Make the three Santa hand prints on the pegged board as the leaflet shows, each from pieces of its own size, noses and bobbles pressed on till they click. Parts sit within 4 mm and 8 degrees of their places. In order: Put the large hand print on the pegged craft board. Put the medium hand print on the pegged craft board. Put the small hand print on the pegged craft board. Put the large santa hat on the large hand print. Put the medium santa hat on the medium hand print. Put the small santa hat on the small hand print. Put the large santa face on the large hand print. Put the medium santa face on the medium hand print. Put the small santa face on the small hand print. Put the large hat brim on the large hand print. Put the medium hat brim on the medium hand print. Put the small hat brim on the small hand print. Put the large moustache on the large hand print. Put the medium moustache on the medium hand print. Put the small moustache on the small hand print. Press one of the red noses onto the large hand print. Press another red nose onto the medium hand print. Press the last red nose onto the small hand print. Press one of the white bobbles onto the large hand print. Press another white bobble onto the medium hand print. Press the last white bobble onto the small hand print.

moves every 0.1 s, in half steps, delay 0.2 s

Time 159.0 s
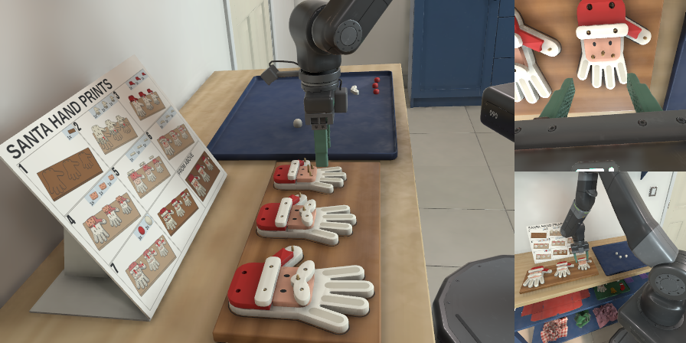C527 R521606467500600500517500599067e579475472

R530506607
R530506607502498500500
R530504607502496500500
R530504607
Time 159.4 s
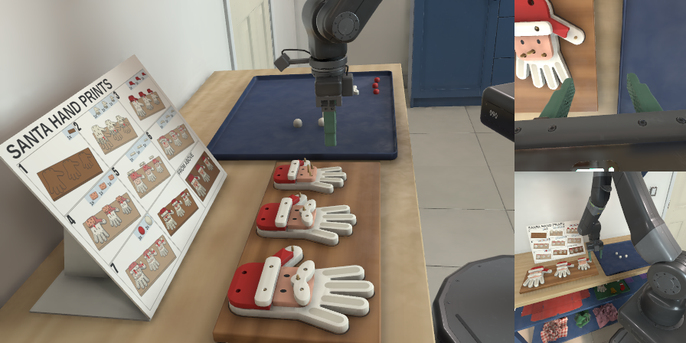C527 R526607487500600499514501599067e579472484

R530506605500498500500
R530506605500498500500
R530506607502496500500
R530506605
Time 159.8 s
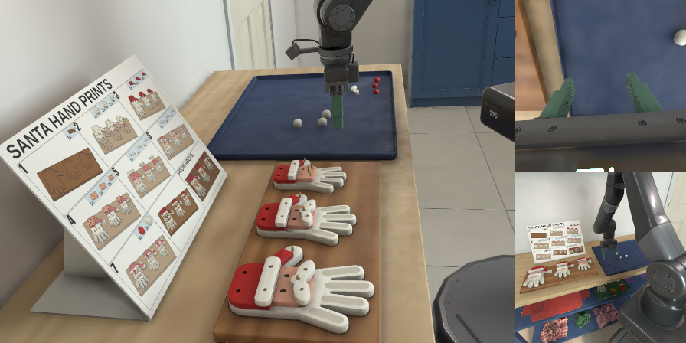C527 R533609511500600499512501599067e579471498

R530506605502498500500
R530506605502496500500
R530506605
R530506605502498500500
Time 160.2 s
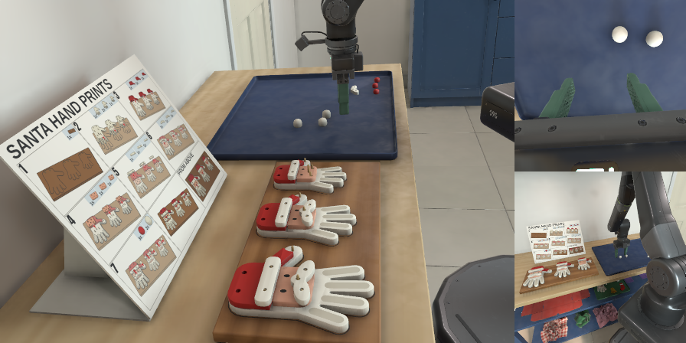C527 R540611537500600499510501600067e579472512

R530504605502496500500
R532504605
R532504605500498500500
R530506605500498500500
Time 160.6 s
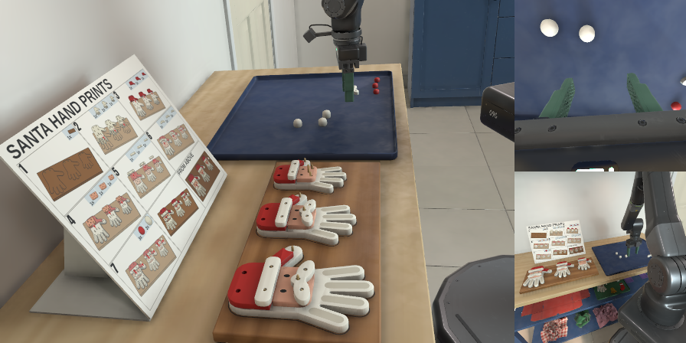C527 R546612560500600500507500600067e581474526

R530506603502496500500
R527508594
R524510582502498500500
R519516560
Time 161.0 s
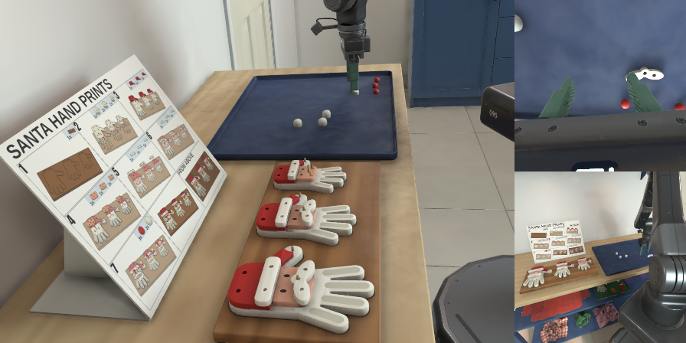C527 R553614583500600499505501600067e584479541

R512516537
R506510515
hold
hold
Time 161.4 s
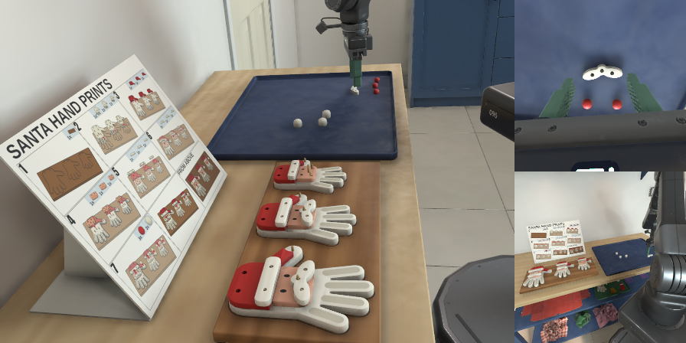C527 R557617596500600500504500600067e585483550

hold
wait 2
R502498496
hold
hold
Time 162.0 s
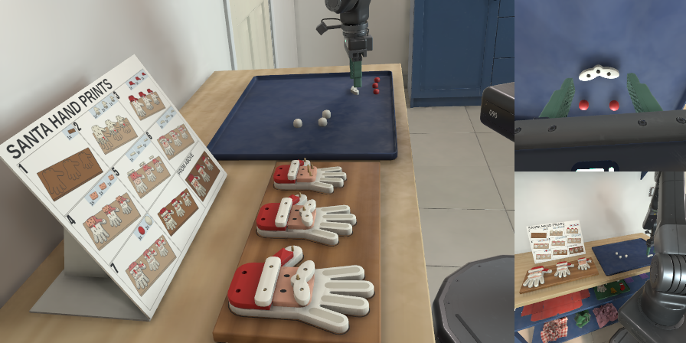C527 R557617597500600500504500600067e585484551

R502500498
hold
R502500498
R500510498
R500522498
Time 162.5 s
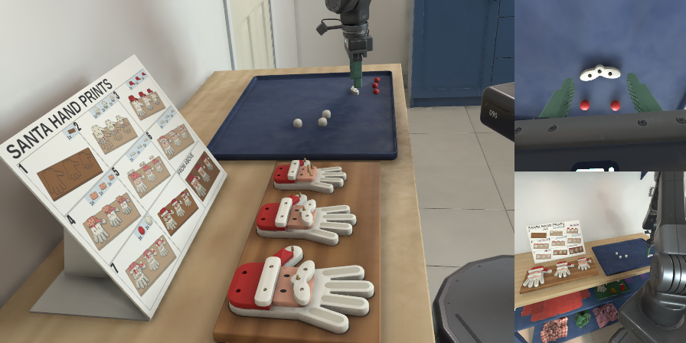C527 R557618597500600500504500600067e585484550

R500528500
R502524500500498502500
R502514498
R502504498500500500500
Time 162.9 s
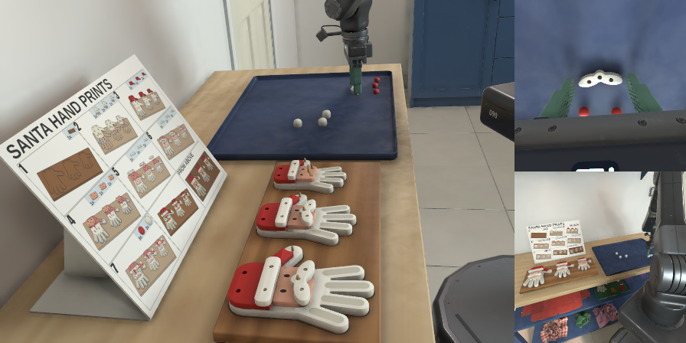C527 R557622597500600500504500600067e583486552

hold
R502498500500500500496
hold
hold
hold
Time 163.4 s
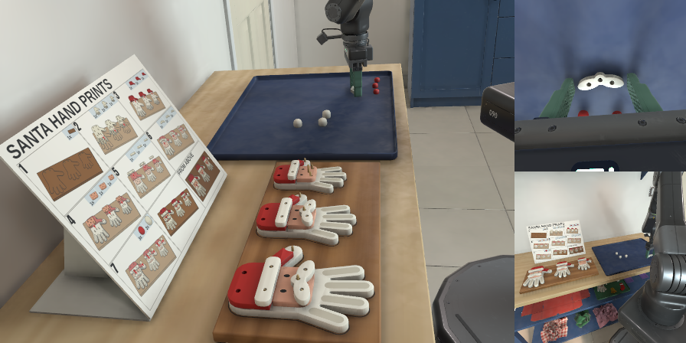C527 R557624597500600500503500600067e582488553

R500498498500500500496
hold
R502498498500500500496
hold
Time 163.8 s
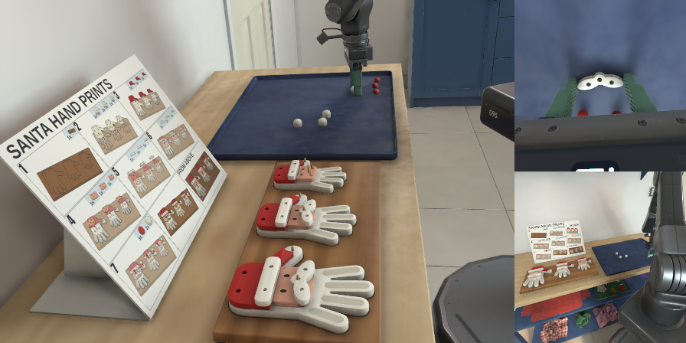C527 R557624597500600500503500600059e582488553

R502498500500500502496
hold
hold
hold
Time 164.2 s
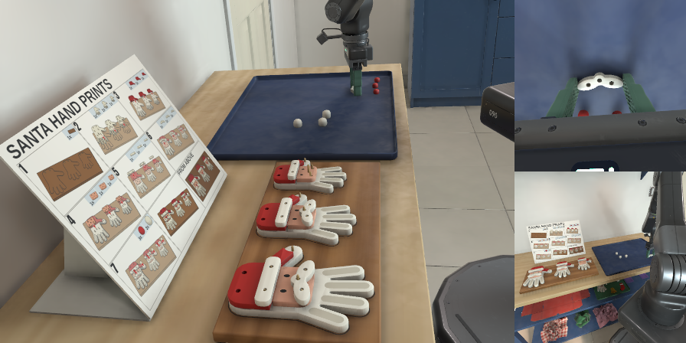C527 R557624597500600500503500600056e583488553

R499484492
R496472482
R489468459
R480472432500502498500
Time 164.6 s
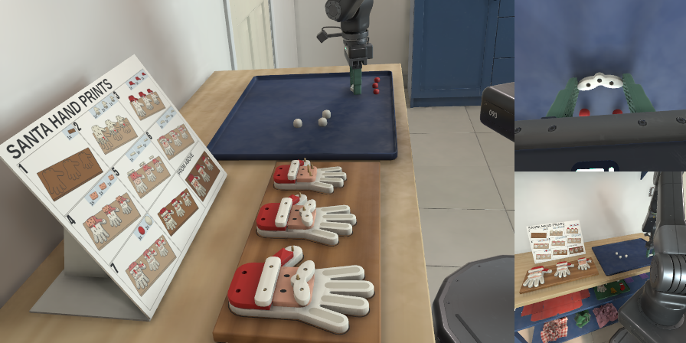C527 R556622596499600500503500600056e583487552

R474478412
R471486403500504500500
R470490399
R470490399500504500500
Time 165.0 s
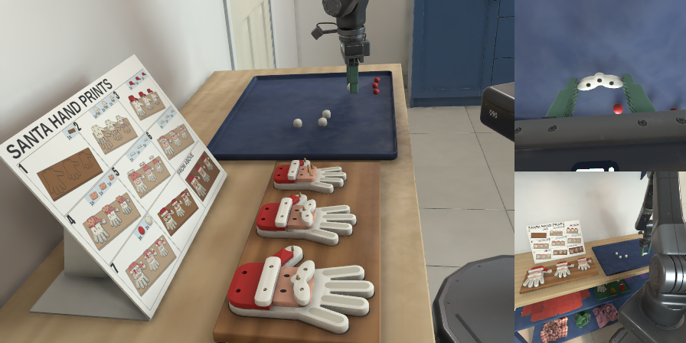C527 R552617581500600500504500600056e582481542

R470490399498504500500
R470488399498504500500
R470488399
R470490399500504502500
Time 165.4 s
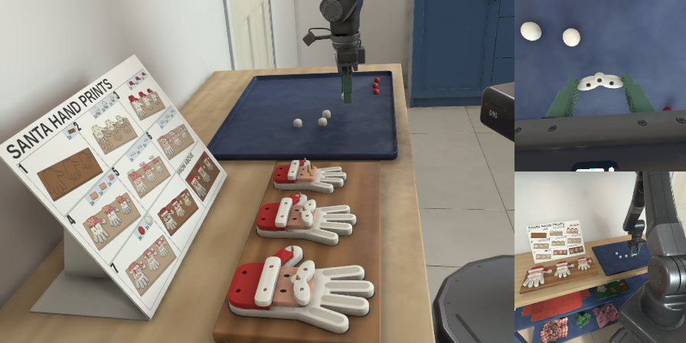C527 R544615559500600500508500600056e579477528

R470490399
R470490399498504500500
R470488399498504500500
R470488399498504500500
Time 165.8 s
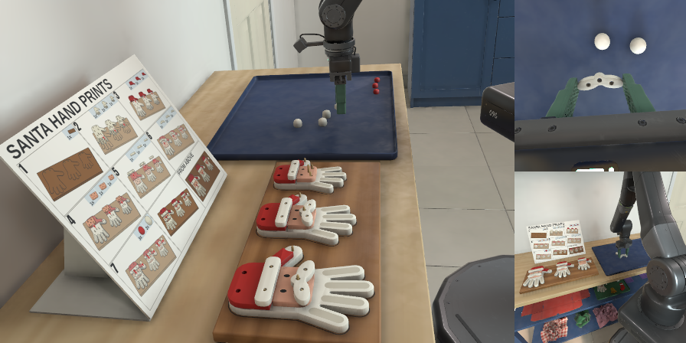C527 R538613540500600501510499599056e577474514

R470488399
R470490399500504500500
R470490399
R470490399498504500500
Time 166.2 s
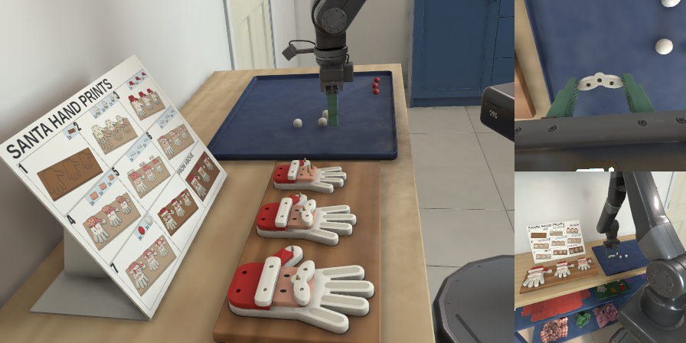C527 R530611515500600500513500599056e576473500

R470488399498504500500
R470490401498504502500
R470490401
R471492403500504500500
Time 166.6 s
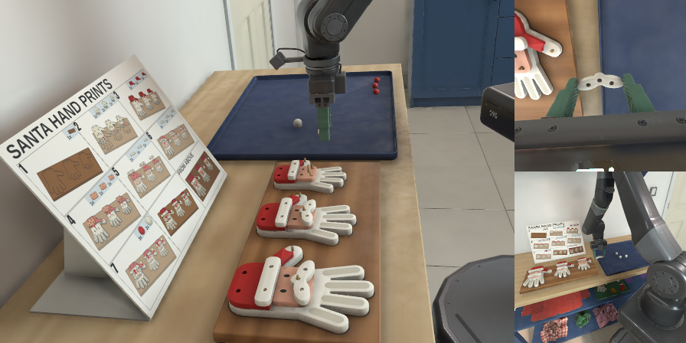C527 R523608493500600500516500599056e576474487

R474494410
R477498420498502500500
R483506444
R490512465
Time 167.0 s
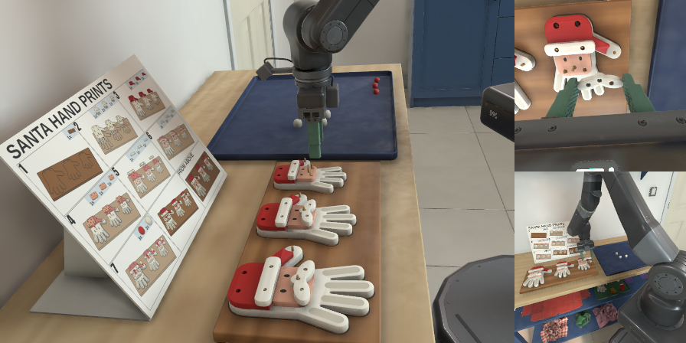C527 R518607475500600501518499598056e576476476

R496508484
hold
hold
hold
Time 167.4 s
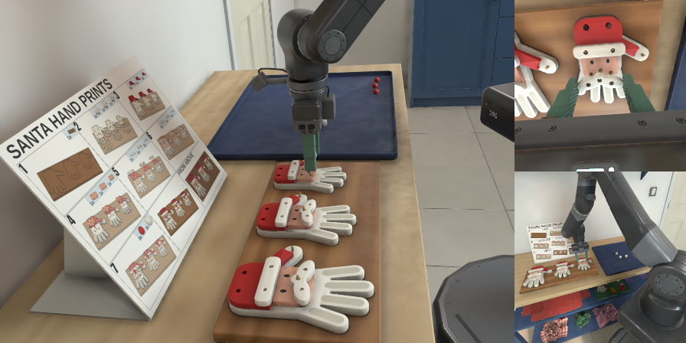C527 R515609466500600500519500598056e574479471

hold
hold
R502498504
hold
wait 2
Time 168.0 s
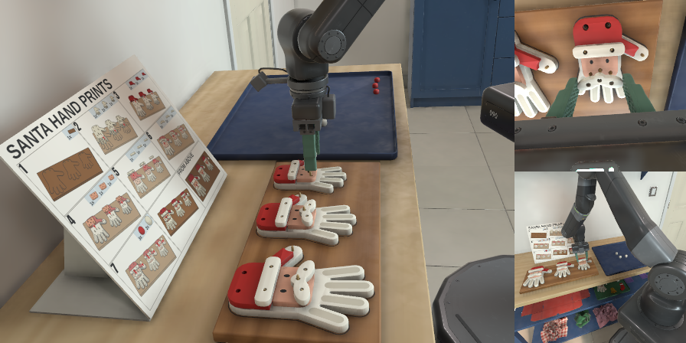C527 R515609466500600500519500598056e574479471

R500510500
R500520500
R500524500
R502520500
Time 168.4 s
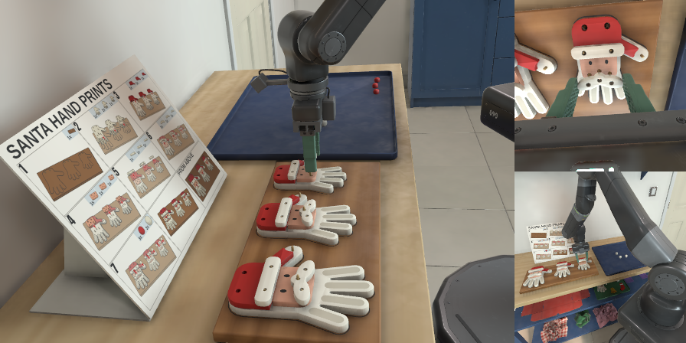C527 R515611467500600500519500598056e574480471

R502512502
R502504502
hold
hold
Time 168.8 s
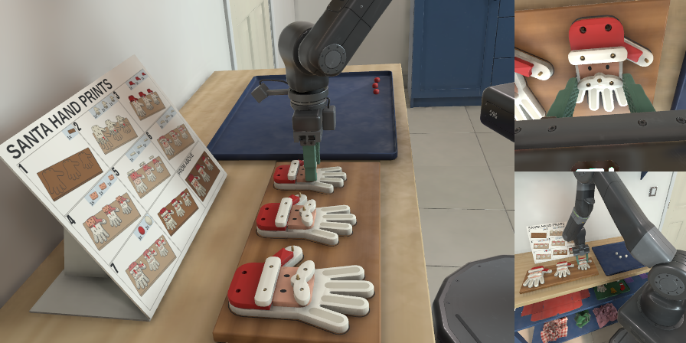C527 R515615467500600500519500598056e571482470

R502498500500502500512
hold
hold
hold
hold
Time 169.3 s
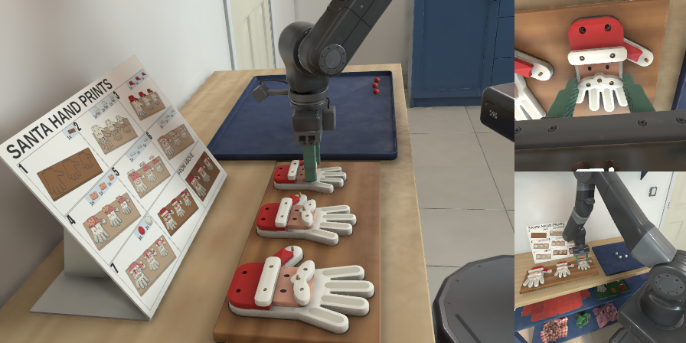C527 R515615467500600500520500598064e571482470

hold
R502490502
R502474502
R505460509
R513454527
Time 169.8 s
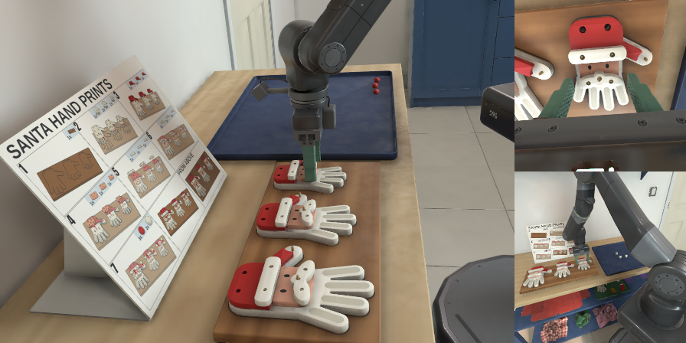C527 R515613467500600500520500598068e572482470

R522462552500500500496
R535482576
R541498592
R543504598
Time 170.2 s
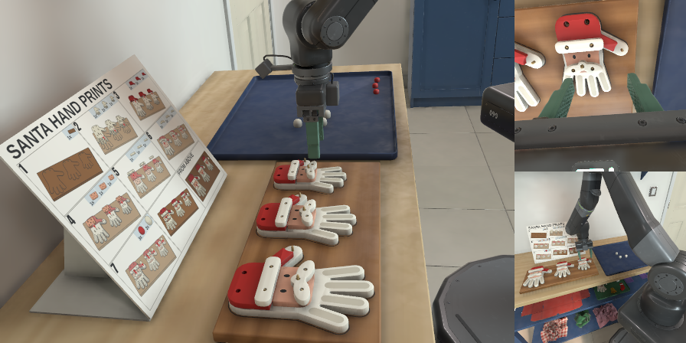C527 R518605475500600500520500598068e577476475

R546506599
R546508599
R544508600502502500500
R544508600502502500496
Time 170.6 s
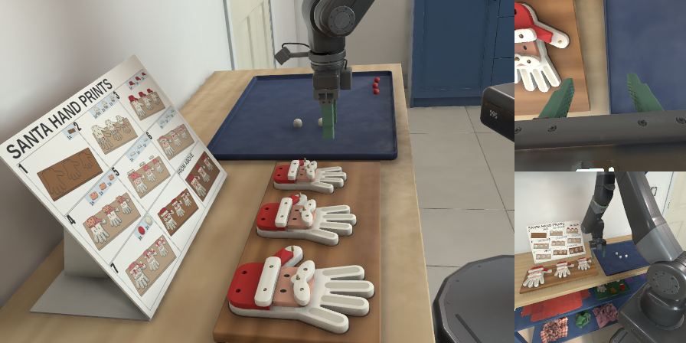C527 R528606496500600499520501598068e579471486

R546508599
R545508597500500500496
R545508597
R545508597502502500496
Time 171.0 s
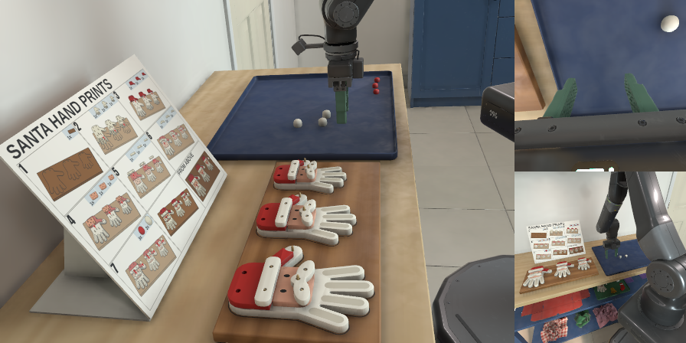C527 R537608517500600499520501598057e580470498

R546508599
R546508599502500500496
R543508598
R543506598502502500496
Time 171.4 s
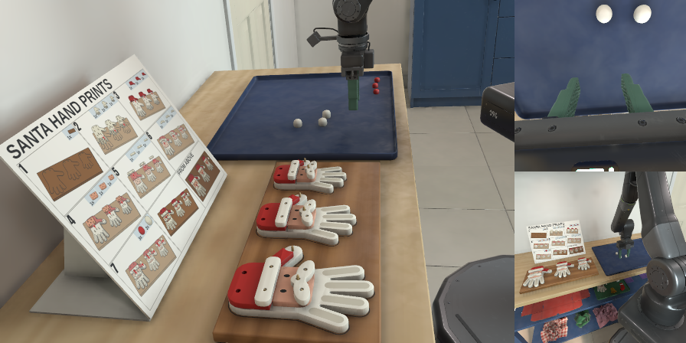C527 R547610539500600499521501598049e582470512

R545506597
R545508597502500500496
R543508598
R543508598500502500496
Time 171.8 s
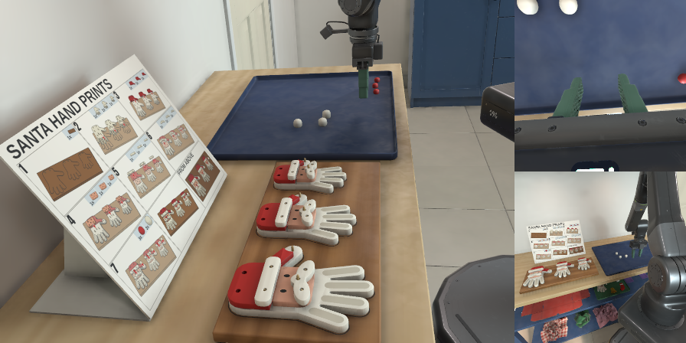C527 R556612560500600500522500598041e585471526

R543508592
R538510584502500500496
R530514565
R521518542502500500496
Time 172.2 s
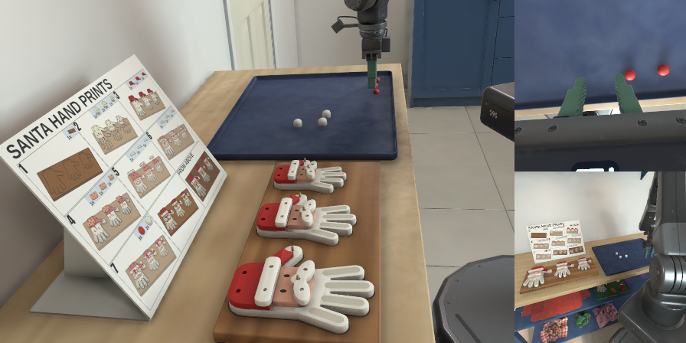C527 R565614581500600499522501597033e589475540

R512514521
R505506507502500500496
hold
hold
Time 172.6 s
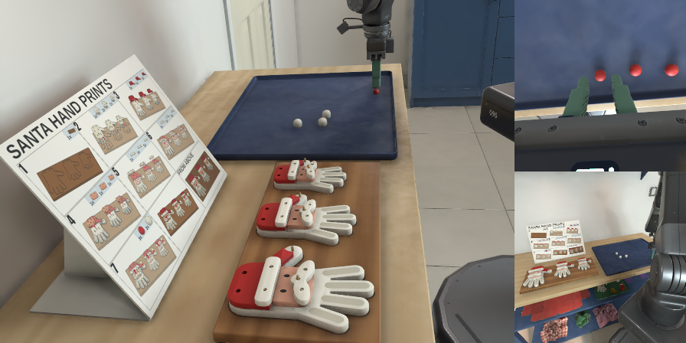C527 R569618589500600500522500598029e590478548

hold
hold
hold
R500498496
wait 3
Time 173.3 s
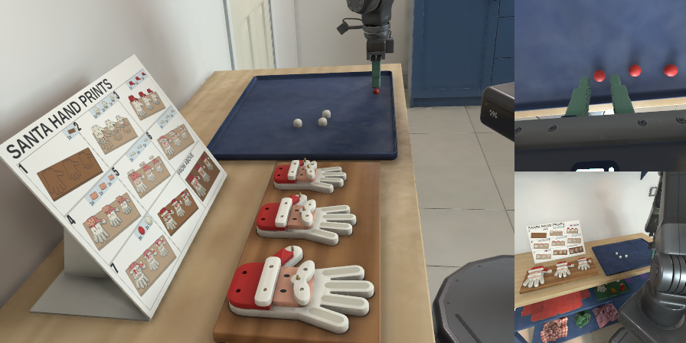C527 R569618589500600500522500598025e590478548

R502510498
R502520498
R502524500
R502522500
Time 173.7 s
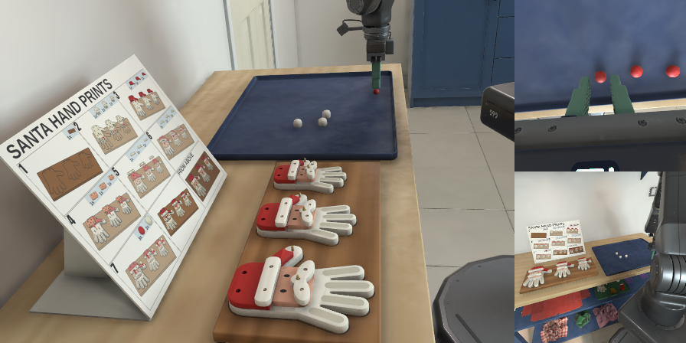C527 R569619589500600500522500598025e589479548

R502512498
hold
hold
R500498500500500500494
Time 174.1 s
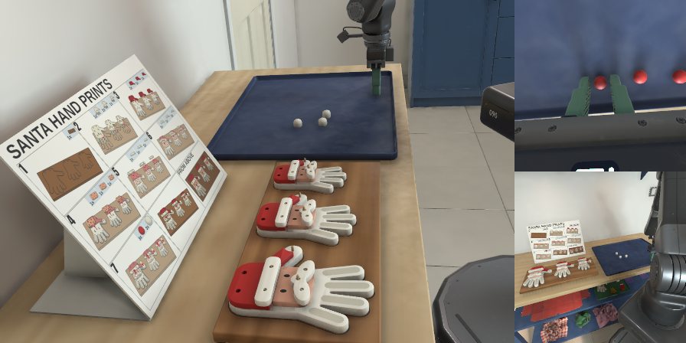C527 R569623589500600500522500598025e587482550

hold
R502500500500500500494
R502500498
R502498498500500500494
hold
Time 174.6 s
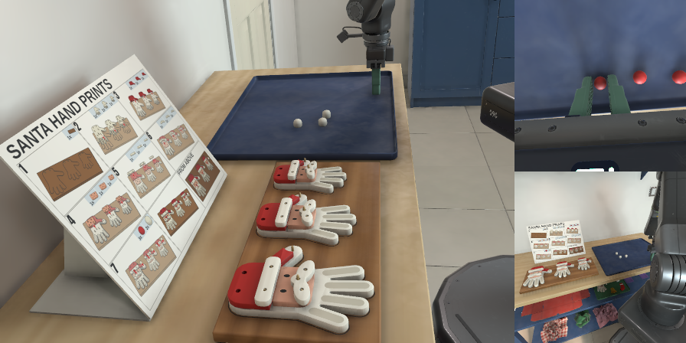C527 R569623589500600500522500598019e587482550

R500498500500500502494
hold
R502500498500500500495
hold
R502498498500500500494
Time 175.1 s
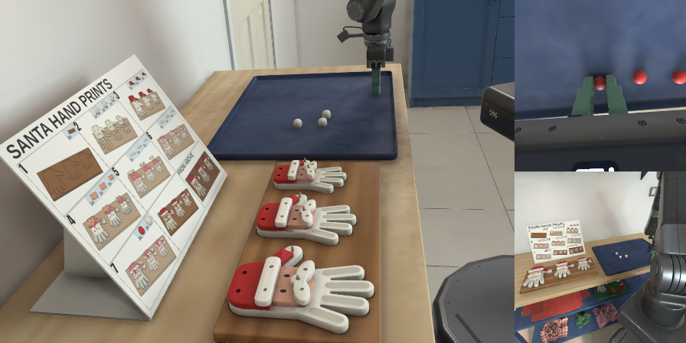C527 R569623589500600500522500598015e587482550

hold
hold
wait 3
R497488488
R493478475
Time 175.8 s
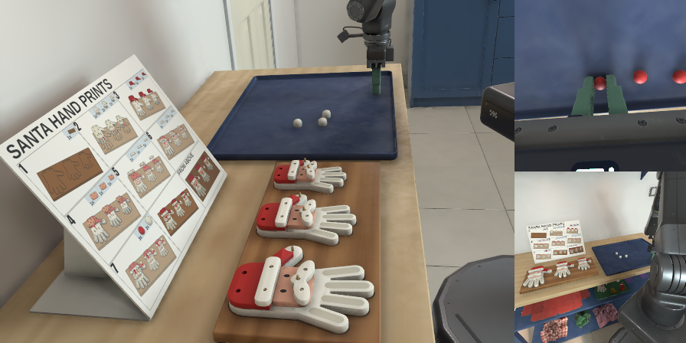C527 R569623589500600500522500598015e587482550

R484478449
R477482424
R471486407
R468490399
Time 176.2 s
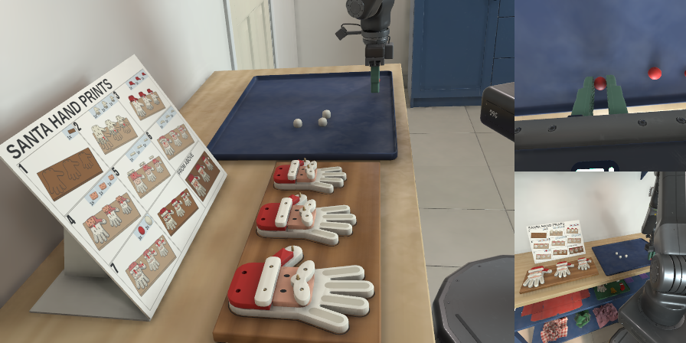C527 R566619581500600500522500598015e587479546

R468494397
R468492397
R468492397
R468492397
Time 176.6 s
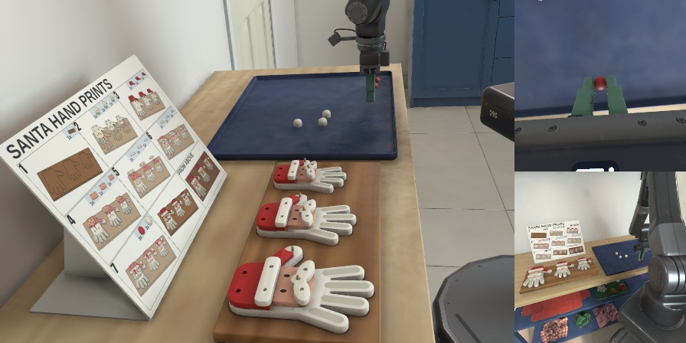C527 R559618560500600501522499598015e583475531

R468492397
R470492397498498500500
R468492397
R468492397
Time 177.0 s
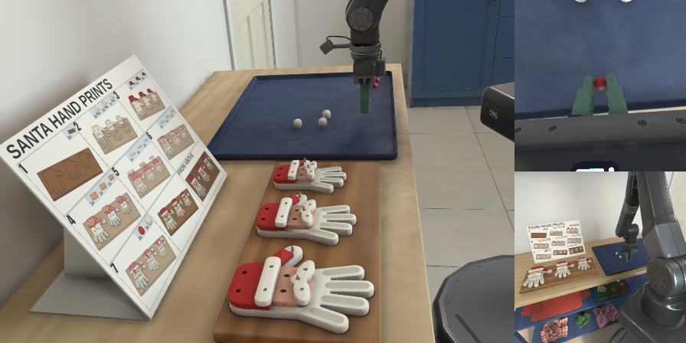C527 R553616540500600501522499598015e580472516

R468492397
R468492397
R468490397
R468490397
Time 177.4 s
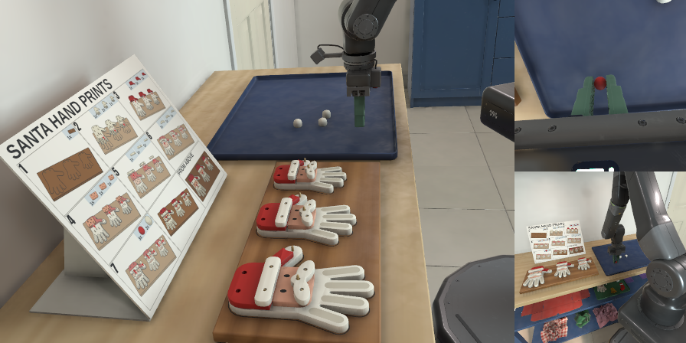C527 R545615515500600500521500598015e578471500

R468492397
R466492397
R466492397
R468492397
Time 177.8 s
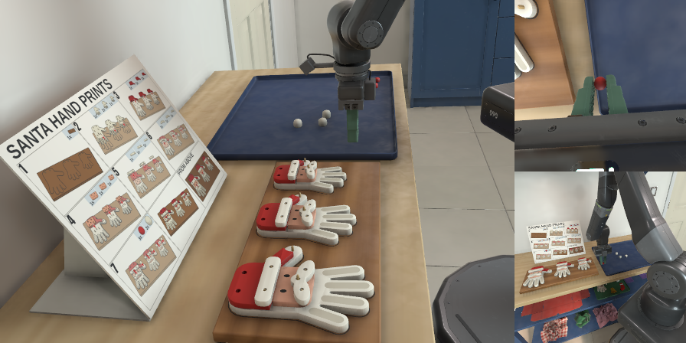C527 R537613493500600500521500598015e579472486

R468492399
R468492399
R468492399
R468492399
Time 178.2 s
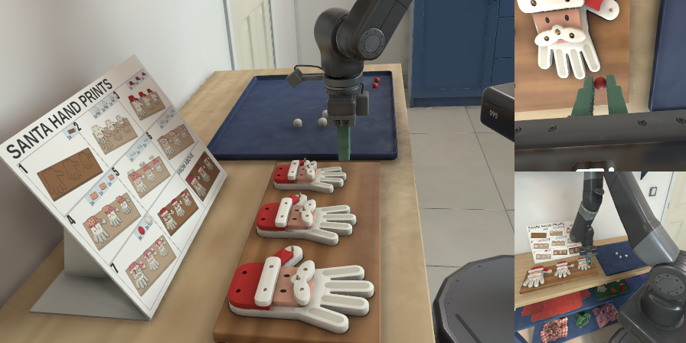C527 R530611471500600500521500598015e579474473

R468492399
R468494399
R468492399
R468492399
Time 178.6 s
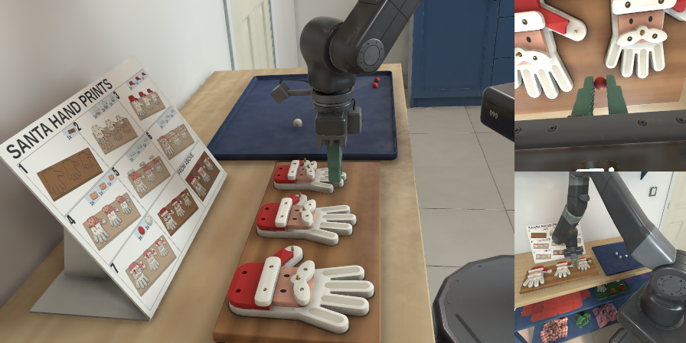C527 R522610448500600500521500598015e579478462

R468492399498498500500
R468492399
R468492401
R468492401
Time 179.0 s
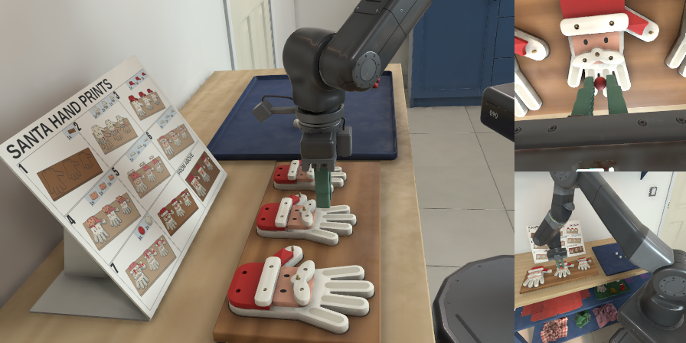C527 R515609426500600500520500598015e578485451

R468492401
R468492401
R471496409
R475500422
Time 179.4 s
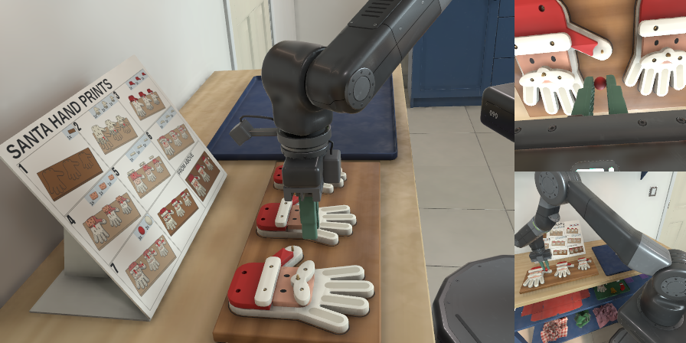C527 R509607407500600500521500598015e576495441

R481506444
R488512465
R496508484
hold
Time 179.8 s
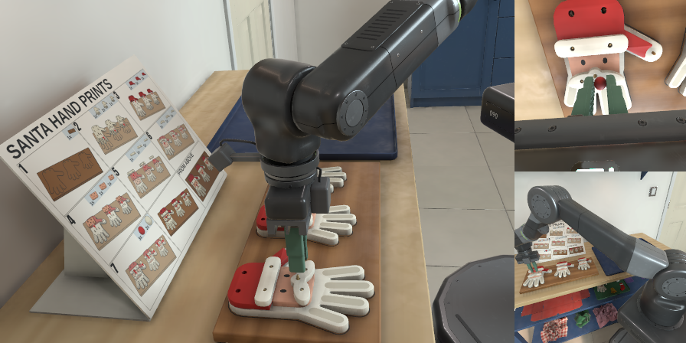C527 R503608389500600500521500598015e574507432

hold
hold
hold
hold
R500498504
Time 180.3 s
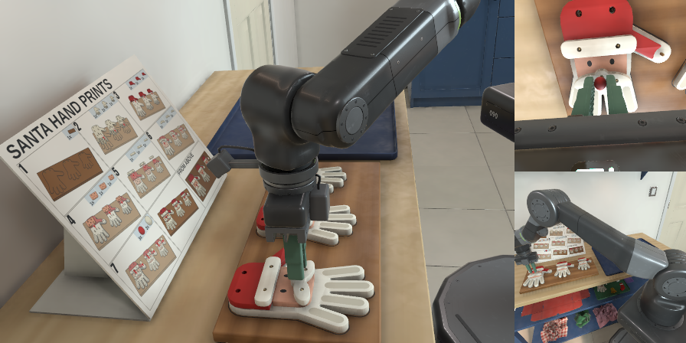C527 R502609387500600500520500598015e574510431

R501498506
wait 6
R502502502
R502506502
R502510502
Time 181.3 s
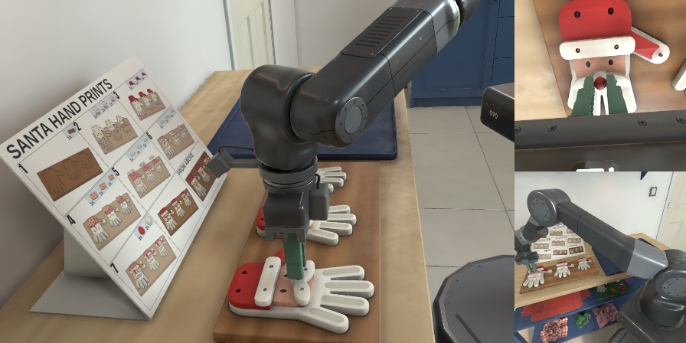C527 R502609388500600500520500598015e574510431

R502508502
R500504502
hold
hold
